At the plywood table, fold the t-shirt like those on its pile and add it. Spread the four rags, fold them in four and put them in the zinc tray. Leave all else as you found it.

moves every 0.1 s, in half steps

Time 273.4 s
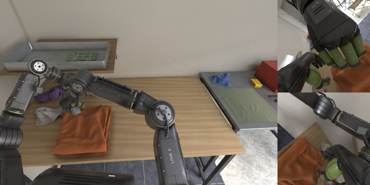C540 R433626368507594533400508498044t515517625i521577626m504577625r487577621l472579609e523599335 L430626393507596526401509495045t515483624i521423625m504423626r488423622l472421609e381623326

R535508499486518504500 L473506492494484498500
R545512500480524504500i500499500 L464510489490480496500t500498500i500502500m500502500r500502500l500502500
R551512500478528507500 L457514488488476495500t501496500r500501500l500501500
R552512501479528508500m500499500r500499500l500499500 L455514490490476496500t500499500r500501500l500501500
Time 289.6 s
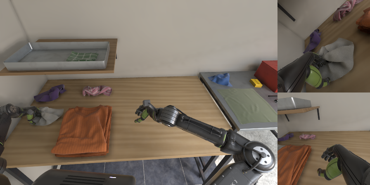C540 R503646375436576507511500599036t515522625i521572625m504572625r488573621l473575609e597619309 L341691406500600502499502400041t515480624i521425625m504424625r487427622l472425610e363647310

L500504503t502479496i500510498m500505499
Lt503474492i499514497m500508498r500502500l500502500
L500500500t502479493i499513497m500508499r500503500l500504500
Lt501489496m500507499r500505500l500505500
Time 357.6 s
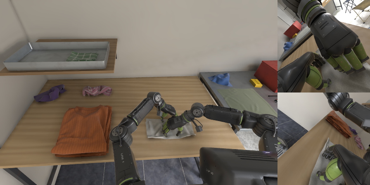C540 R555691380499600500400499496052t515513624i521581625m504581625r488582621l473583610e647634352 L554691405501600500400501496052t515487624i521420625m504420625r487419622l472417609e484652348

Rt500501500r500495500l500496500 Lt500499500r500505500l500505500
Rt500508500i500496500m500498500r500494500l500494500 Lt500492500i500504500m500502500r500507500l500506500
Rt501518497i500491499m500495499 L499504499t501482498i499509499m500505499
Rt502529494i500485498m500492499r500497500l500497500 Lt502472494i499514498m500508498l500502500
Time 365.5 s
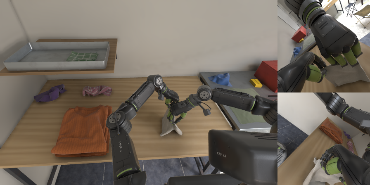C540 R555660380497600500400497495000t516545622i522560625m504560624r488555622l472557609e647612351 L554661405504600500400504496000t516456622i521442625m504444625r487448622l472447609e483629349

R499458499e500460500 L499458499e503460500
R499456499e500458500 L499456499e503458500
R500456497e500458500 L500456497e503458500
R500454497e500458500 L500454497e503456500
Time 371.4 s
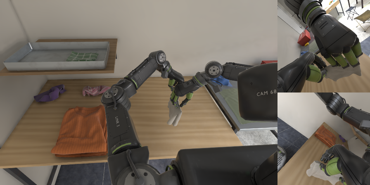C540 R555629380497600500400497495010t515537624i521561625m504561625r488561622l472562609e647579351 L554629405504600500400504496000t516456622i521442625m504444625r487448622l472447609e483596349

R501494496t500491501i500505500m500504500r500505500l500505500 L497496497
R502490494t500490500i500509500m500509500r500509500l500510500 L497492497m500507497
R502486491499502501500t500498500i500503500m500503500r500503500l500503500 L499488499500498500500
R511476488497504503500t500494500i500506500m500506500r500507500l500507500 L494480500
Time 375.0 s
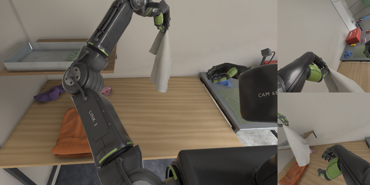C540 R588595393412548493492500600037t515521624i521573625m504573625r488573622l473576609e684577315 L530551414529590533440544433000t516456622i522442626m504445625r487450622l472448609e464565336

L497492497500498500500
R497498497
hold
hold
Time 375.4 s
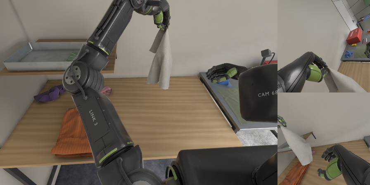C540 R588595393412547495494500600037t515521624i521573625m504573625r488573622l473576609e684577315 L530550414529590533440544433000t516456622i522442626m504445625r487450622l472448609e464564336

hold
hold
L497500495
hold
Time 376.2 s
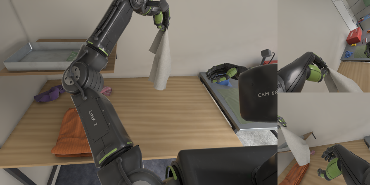C540 R588595393412547495494500600037t515521624i521573625m504573625r488573622l473576609e684577315 L530550414529590533440544433000t516456622i522442626m504445625r487450622l472448609e464564336

hold
R498504496e499504501 L497506497e501508501
R498516496e499516501 L497516497e501518501
R497528497e497530503 L498528496e501530501
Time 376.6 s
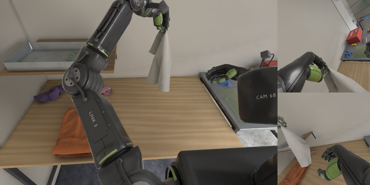C540 R588597393412547495494500600037t515521624i521573625m504573625r488573622l473576609e684578315 L530552414529590533440544433000t516456622i522442626m504445625r487450622l472448609e464566336

R497536497e497538503 L498536496e501540501
R497546497e497544503 L500546497e500548503
R498548496e500544503 L499548499e499548501
R499542499e499540501 L497542497e499542501
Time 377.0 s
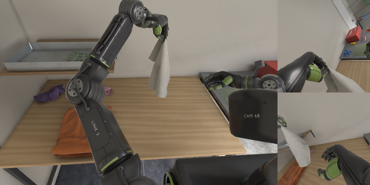C540 R587607393412547495494500600037t515521624i521573625m504573625r488573622l473576609e684587315 L530562414529590533440544433000t516456622i522442626m504445625r487450622l472448609e463575336

R499540499e499540501 L498540496e500542500
R499538499e499542501 L498540496e501542501
R498538496e499542501 L498538496e503542503
R498540496e499542501 L499540499e501542501
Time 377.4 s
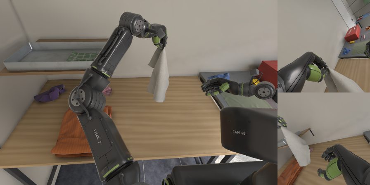C540 R587616393412547495494500600037t515521624i521573625m504573625r488573622l473576609e684596315 L530571414529590533440544433000t516456622i522442626m504445625r487450622l472448609e463585336

R500540497e499542501 L499540499e503542503
R499538499e499542501 L497538497e501542501
R499536499e499540501 L498536496e504540501
R497540497e499544501 L500540497e501544501
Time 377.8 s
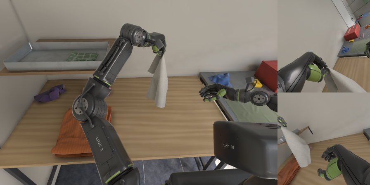C540 R587625393412547495494500600037t515521624i521573625m504573625r488573622l473576609e684605315 L530580414529590533440544433000t516456622i522442626m504445625r487450622l472448609e463594336

R497540497e499542501 L500540497e501542501
R499540499e499542501 L500540497e501542501
R500538497e500542500 L497538497e501542501
R500538497e500540500 L497538497e501540501
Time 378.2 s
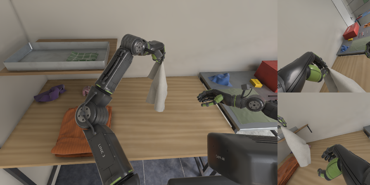C540 R587634393412547495494500600037t515521624i521573625m504573625r488573622l473576609e684614315 L530589414529590533440544433000t516456622i522442626m504445625r487450622l472448609e463603336

R497538497e499540501 L499538499e501540501
R497536497e499540501 L500536497e501540501
R499534499e499538501 L500534497e501538501
R500526497e500534500 L498528496e504532501
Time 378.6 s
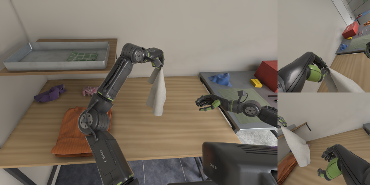C540 R587643393412547495494500600037t515521624i521573625m504573625r488573622l473576609e684622315 L530597414529590533440544433000t516456622i522442626m504445625r487450622l472448609e463611336

R500516497e500526500 L497516497e506522500
hold
R499498499
hold
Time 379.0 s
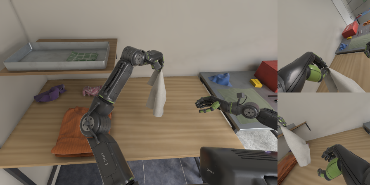C540 R588645393412547495494500600037t515521624i521573625m504573625r488573622l473576609e684626315 L530599414529590533440544433000t516456622i522442626m504445625r487450622l472448609e464614336

hold
hold
hold
hold
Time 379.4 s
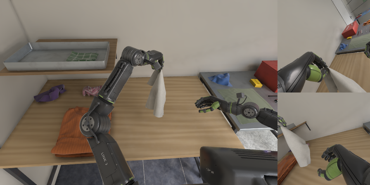C540 R587645393412547495494500600037t515521624i521573625m504573625r488573622l473576609e684626315 L530600414529590533440544433000t516456622i522442626m504445625r487450622l472448609e464614336

hold
hold
hold
hold
hold
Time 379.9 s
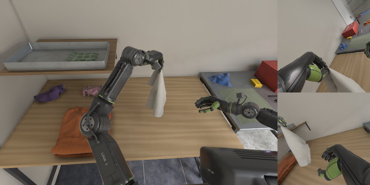C540 R587645393412547495494500600037t515521624i521573625m504573625r488573622l473576609e684626315 L530600414529590533440544433000t516456622i522442626m504445625r487450622l472448609e464614336

R493502502499496504500 L498494493500504500500
R488504508498492509500 L498490487500510500500
R482508514497488513500 L498484485500516500500
R477510517495484517500t500499500m500501500r500501500 L496480480500522500500
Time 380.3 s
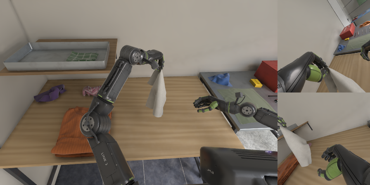C540 R585646394410541489488501599037t515521624i521573625m504573625r488573622l473576609e682629319 L530598412531590531436544437000t516456622i522442626m504445625r487450622l472448609e464614337

R476514518494482519500 L495478479500524500500
R476512518496480520500l500501500 L495478479500522497500
R474512520496480520500e470560543 L496478478500522497500
R474512520496482520500i500501500e466564542 L496478478500524500500
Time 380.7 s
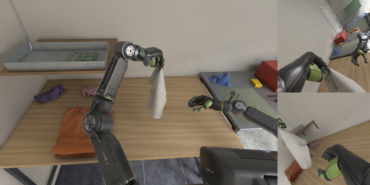C540 R580648399407527474474502596038t515520624i521573625m504573625r487574622l473576609e677640327 L529594408537590525426544449000t517456622i522442626m504445625r487450622l472448609e467613337

R474512517494482519500e462568536 L496478478500524500500
R476510518494482522500t500499500m500501500r500501500e457562537 L497476476500524500500
R474514520494482522500e450560538 L496480478500522500500l500501500
R474512517494482519500e447558536 L497480479500522500500
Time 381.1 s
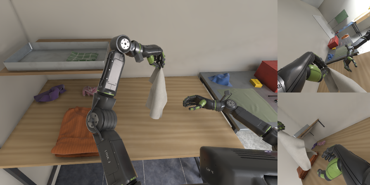C540 R575651403409512460460501592040t515520624i521574625m504574625r487575622l473576609e668654335 L529589403540590518419544462000t517456622i522442626m504445625r487450622l472448609e470610338

R478508513495486514500e453544528 L498480482500518500500
R485506508498490511500e464532519 L496486486500514500500
R492502503e478520510 L498492490
R497500500499498501500e490506505
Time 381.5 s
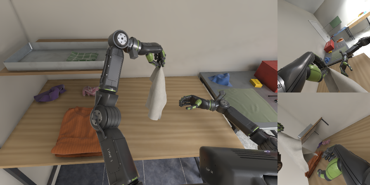C540 R572652405412503453453499588040t515519624i521574625m504574625r487575622l473576609e661661339 L528587401542590514415544471000t517456622i522442626m504445625r487450622l472448609e474607339

L500498497
hold
hold
hold
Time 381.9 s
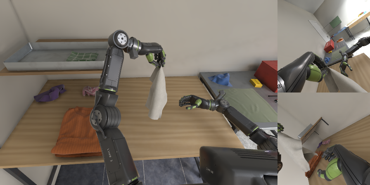C540 R572652405412503452452500588040t515519624i521574625m504574625r487575622l473576609e661661339 L528587401542590514415544471000t517456622i522442626m504445625r487450622l472448609e474607339

hold
R500498500
L500498497
hold
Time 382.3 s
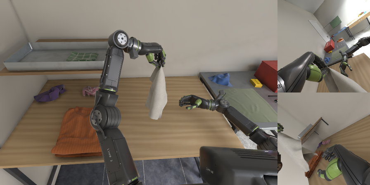C540 R572652405412503452452500588040t515519624i521574625m504574625r487575622l473576609e660661340 L528587401542590514415544471000t517456622i522442626m504445625r487450622l472448609e474607339

hold
hold
hold
hold
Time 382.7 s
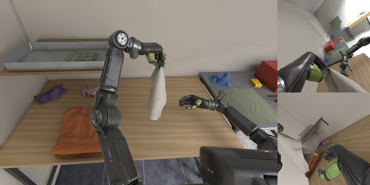C540 R572652405412503452452500588040t515519624i521574625m504574625r487575622l473576609e660661340 L529587401542590514415544471000t517456622i522442626m504445625r487450622l472448609e474607339

hold
hold
hold
hold
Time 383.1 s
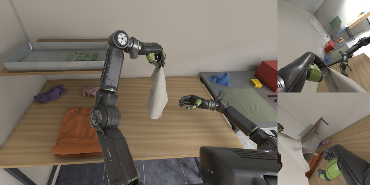C540 R572652405412503452452500588040t515519624i521574625m504574625r487575622l473576609e660661340 L529587401542590514415544471000t517456622i522442626m504445625r487450622l472448609e474607339

hold
hold
hold
hold
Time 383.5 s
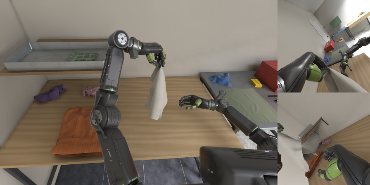C540 R572652405412503452452500588040t515519624i521574625m504574625r487575622l473576609e660661340 L529587401542590514415544471000t517456622i522442626m504445625r487450622l472448609e474607339

hold
hold
hold
hold
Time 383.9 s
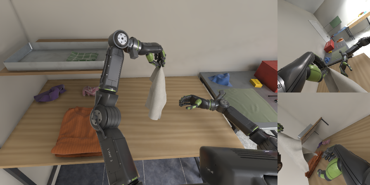C540 R572652405412503452452500588040t515519624i521574625m504574625r487575622l473576609e660661340 L529587401542590514415544471000t517456622i522442626m504445625r487450622l472448609e474607339

hold
hold
hold
hold
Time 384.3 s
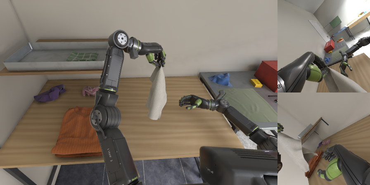C540 R572652405412503452452500588040t515519624i521574625m504574625r487575622l473576609e660661340 L529587401542590514415544471000t517456622i522442626m504445625r487450622l472448609e474607339

hold
hold
hold
hold
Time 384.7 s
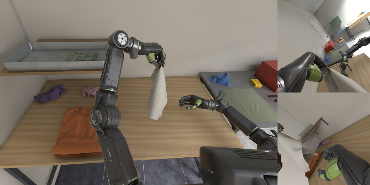C540 R572652405412503452452500588040t515519624i521574625m504574625r487575622l473576609e660661340 L529587401542590514415544471000t517456622i522442626m504445625r487450622l472448609e474607339

hold
hold
hold
hold
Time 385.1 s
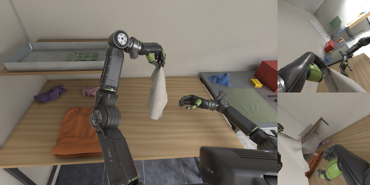C540 R572652405412503452452500588040t515519624i521574625m504574625r487575622l473576609e660661340 L529587401542590514415544471000t517456622i522442626m504445625r487450622l472448609e474607339

hold
hold
hold
hold
hold
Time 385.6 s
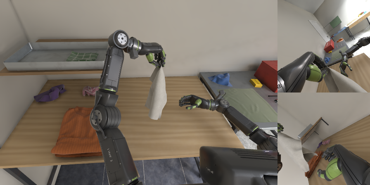C540 R572652405412503452452500588040t515519624i521574625m504574625r487575622l473576609e660661340 L529587401542590514415544471000t517456622i522442626m504445625r487450622l472448609e474607339

hold
hold
hold
hold
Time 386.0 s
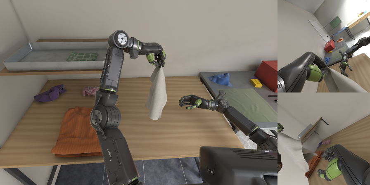C540 R572652405412503452452500588040t515519624i521574625m504574625r487575622l473576609e660661340 L529587401542590514415544471000t517456622i522442626m504445625r487450622l472448609e474607339

hold
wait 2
R489500501500502500500
R477500501500506500500
R463502505499508501500e482524502
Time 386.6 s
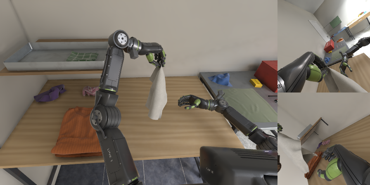C540 R569653406411503454454500589040t515519624i521574625m504574625r487575622l473576609e660661340 L529587401542590514415544471000t517456622i522442626m504445625r487450622l472448609e474607339

R455504508499512504500e473534506
R451506510499512504500e471532506
R452504508500512503500e471528506
R452506508500512503500e469526507
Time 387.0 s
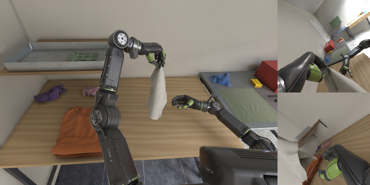C540 R559654408408500461461500592040t515519624i521574625m504574625r487575622l473576609e654668341 L529587401542590514415544471000t517456622i522442626m504445625r487450622l472448609e474607339

R450506509499514504500e472520507 L500498497
R450504509499514504500
R454504507497512503500
R462504506499510501500
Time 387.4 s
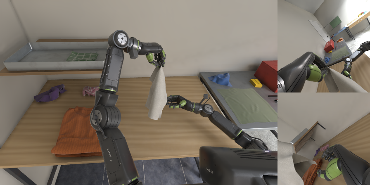C540 R549656411405497470470500595040t515519624i521574625m504574625r487575622l473576609e648671343 L528587401542590514415544471000t517456622i522442626m504445625r487450622l472448609e474607339

R472502504500506503500
R486500501
R496498499500502500500
hold
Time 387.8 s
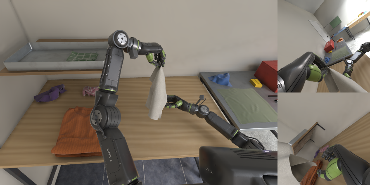C540 R545656412404496473473500596040t515519624i521574625m504574625r487575622l473576609e646672344 L528587401542590514415544471000t517456622i522442626m504445625r487450622l472448609e474607339

R501498499
hold
hold
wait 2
R490498496499500501500
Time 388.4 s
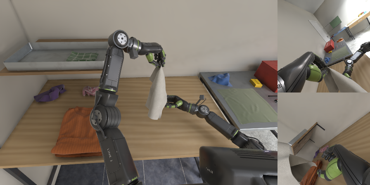C540 R545656412404496474473500596040t515519624i521574625m504574625r487575622l473576609e646672344 L528587401542590514415544471000t517456622i522442626m504445625r487450622l472448609e474607339

R477496496
R464496495499502504500
R457496494500504506500t500501500m500499500
R452498494500502506500
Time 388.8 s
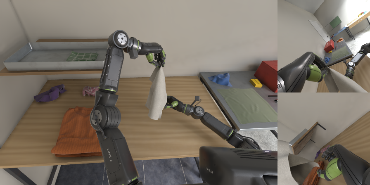C540 R537656412403493475475500597039t515520624i521574625m504574625r487575622l473576609e642673345 L528587401542590514415544471000t517456622i522442626m504445625r487450622l472448609e474607339

R452496494498502506500t501502500m501500500r500499500
R452496494498504506500t501500500m500500501
R454494494499504504500m500500501
R463496494499502504500m500499500
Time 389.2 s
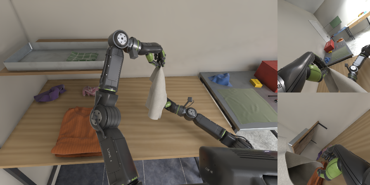C540 R526655411403489477477500597039t515520624i521574625m504574626r487574622l473576609e634674347 L528587401542590514415544471000t517456622i522442626m504445625r487450622l472448609e474607339

R474496496
R487498497
hold
hold
hold
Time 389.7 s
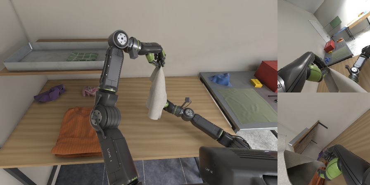C540 R524655411403488477477500597039t515520624i521574625m504573625r487574622l473576609e631675348 L528587401542590514415544471000t517456622i522442626m504445625r487450622l472448609e474607339

hold
hold
R503498500
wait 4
Rt500503500i500499500m500499500r500497500l500496500
Rt500510498i500495499m500497499
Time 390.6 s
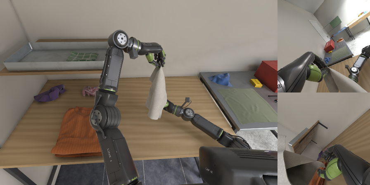C540 R524655411403488477477500597038t515520624i521574625m504573625r487573622l473575609e631675348 L528587401542590514415544471000t517456622i522442626m504445625r487450622l472448609e474607339

Rt500503500i500499500m500499500
Rt500509498i500495499m500497499
Rt499500500i500500501m499500500
Rt500506499i500496500m500498500
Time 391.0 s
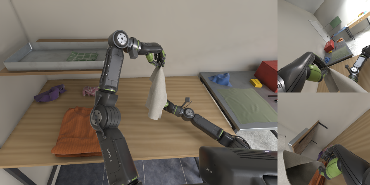C540 R524655411403488477477500597026t515529623i521569625m504570625r488571622l473573609e631675348 L528587401542590514415544471000t517456622i522442626m504445625r487450622l472448609e474607339

Rt500497501i500501500m500501500r500497500l500497500
Rt501505499i500497499m500498500
Rt500497501i500499500m500497500
Rt500503500i500498500m500499500
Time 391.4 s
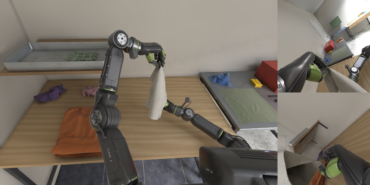C540 R524655411403488477477500597024t515529624i521567625m504568625r488568622l472570609e631675348 L528587401542590514415544471000t517456622i522442626m504445625r487450622l472448609e474607339

Rt501509498i500495499m500498499
Rt499500500i500501500m500500501
Rt500504499i500498500m500498500r500496500l500497500
Rt499495502i500499501m500496501
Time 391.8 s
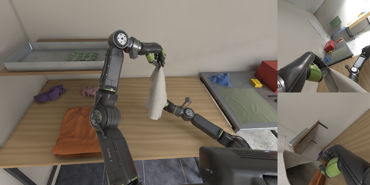C540 R524655411403488477477500597017t515534623i521565625m504567625r488566622l472568609e631675348 L528587401542590514415544471000t517456622i522442626m504445625r487450622l472448609e474607339

Rt500503500i500498500m500499500
Rt500496501i500499500m500498500
Rt500499501i500498501m500498500r500497500l500496500
Rt500504499i500498500m500497500
Rt500501500i500497500m500496500
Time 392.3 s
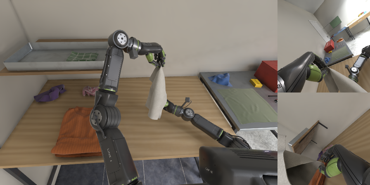C540 R524655411403488477477500597016t515533624i521563625m504563625r488562622l472564609e631675348 L528587401542590514415544471000t517456622i522442626m504445625r487450622l472448609e474607339

Rt500507498i500496499m500498499
Rt500497501i500501500m499500500
Rt500504499i500498499m500499499
Rt500500501i500497500m500496500r500497500l500497500
Rt501506498i500496499m501498499
